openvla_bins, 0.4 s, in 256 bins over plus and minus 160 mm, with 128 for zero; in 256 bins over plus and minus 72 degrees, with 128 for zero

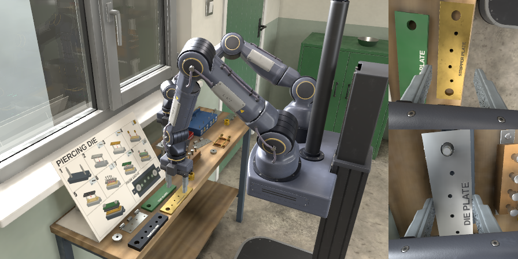R -103 37 1564, -1 89 46, 89 22 -40, 48. L -64 211 1312, -1 89 47, 89 22 -40, 55. Base. Camera 862, 1 -89 -46

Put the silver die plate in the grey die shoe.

127 162 146 128 128 128 87 128 128 128 128 128 128 128 128 128 128
